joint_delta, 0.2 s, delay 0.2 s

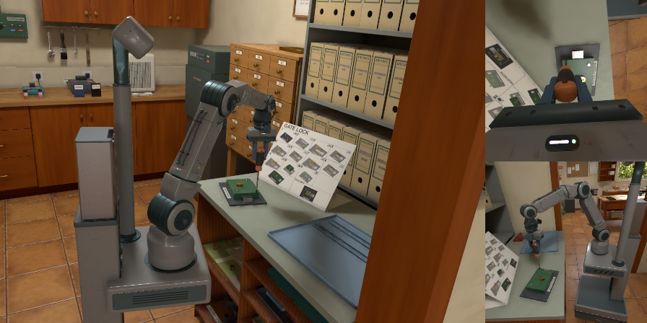R joints -32 24 16 85 -6 72 137, 444 368 201, 0 1 -100, -100 -2 0, 32. Torso joints 391. Base. Camera -33 -1119 750, 25 91 -35, 97 -24 7

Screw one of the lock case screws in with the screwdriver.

R539497564484477528300490
